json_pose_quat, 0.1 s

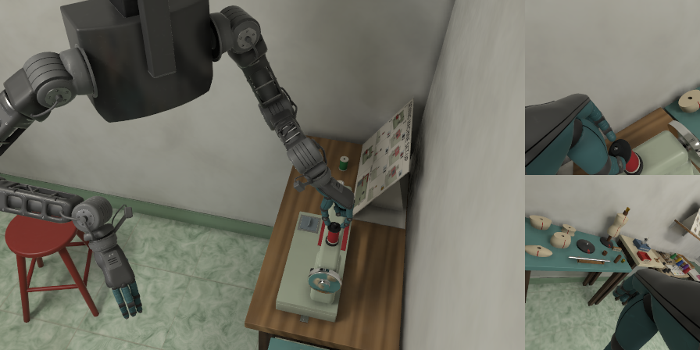R 373 -258 269, 0 0 -100, 100 -1 0, 96, tips 15 -12 123, 21 106 124, 4 106 125, -13 107 122. L 476 303 302, 6 -6 -100, -71 -70 0, 14, tips 15 -26 125, 15 -67 126, 6 -43 74, -10 -40 66. Base. Camera 1165 -375 1355, -62 39 -68, 52 85 2
{"right": {"position": [0.373, -0.258, 0.269], "rotation": [0.001, -0.709, -0.705, 0.000], "gripper": 0.096, "thumb": [0.015, -0.012, 0.123], "index": [0.021, 0.106, 0.124], "middle": [0.004, 0.106, 0.125], "ring": [-0.013, 0.107, 0.122]}, "left": {"position": [0.476, 0.303, 0.302], "rotation": [0.014, 0.922, -0.385, 0.040], "gripper": 0.014, "thumb": [0.015, -0.026, 0.125], "index": [0.015, -0.067, 0.126], "middle": [0.006, -0.043, 0.074], "ring": [-0.010, -0.040, 0.066]}, "base": [0.000, 0.000, 0.000]}

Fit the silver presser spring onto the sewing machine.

{"left": {"position": [0.474, 0.305, 0.310], "middle": [0.006, -0.044, 0.074], "ring": [-0.010, -0.040, 0.065]}}
